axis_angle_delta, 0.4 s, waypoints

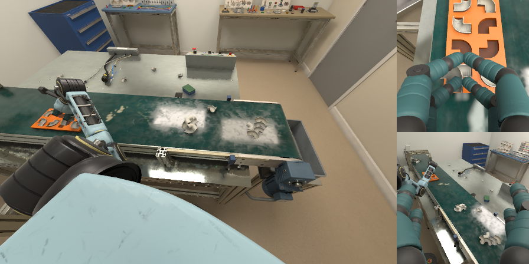R 366 -214 533, 17 97 -16, 98 -16 9, 112, tips 19 -66 131, 19 66 131, -19 66 131, -19 -66 131. L 172 792 98, -30 65 -70, 91 42 0, 0, tips 19 7 131, 19 -6 130, -19 -8 131, -19 6 130. Base. Head 30 55. Camera 114 36 560, 50 29 -82, 50 -87 0

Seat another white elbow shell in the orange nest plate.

right position: 0.1 0.0 0.0
left position: 0.1 0.0 0.0; thumb: 0.0 -0.2 0.0; index: 0.0 0.3 -0.1; middle: 0.0 0.4 -0.2; ring: 0.0 -0.3 -0.1
base: -0.2 0.4 0.0
head: 0.1 -0.1
